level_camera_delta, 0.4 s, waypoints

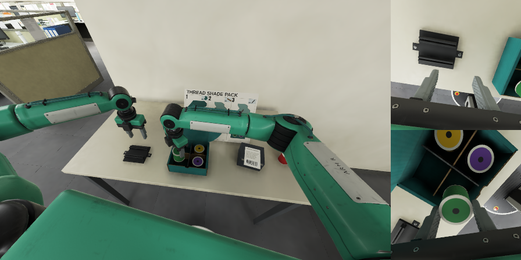R -80 507 352, 0 100 0, 61 0 -79, 54. L -278 476 417, 0 100 0, 99 0 -12, 59. Base. Head 14 46. Camera 649, 0 72 69, 100 0 0

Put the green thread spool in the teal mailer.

R500557500500499500490 L501500500 B500500500
